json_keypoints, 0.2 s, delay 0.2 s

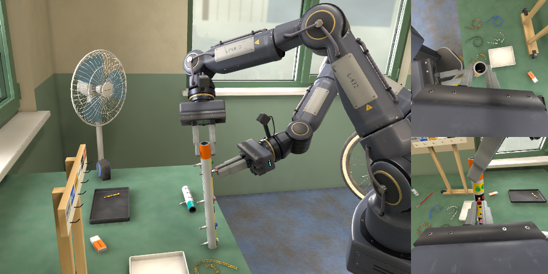R 446 288 222, 47 82 -32, 87 -50 0, 9. L 471 325 279, -44 35 -83, 74 66 -11, 25. Camera -32 913 582, 62 -72 -33, -75 -66 4
{"right": {"points": [389.9, 189.9, 260.8, 433.8, 295.7, 222.1, 459.0, 281.1, 222.0]}, "left": {"points": [523.6, 283.0, 377.9, 487.8, 340.1, 276.1, 454.7, 310.4, 281.0]}}

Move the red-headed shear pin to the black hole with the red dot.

{"right": {"points": [398.3, 204.6, 259.4, 437.6, 313.0, 220.5, 472.3, 292.9, 220.3]}, "left": {"points": [522.1, 283.2, 368.7, 477.2, 330.8, 267.6, 462.1, 317.3, 270.0]}}
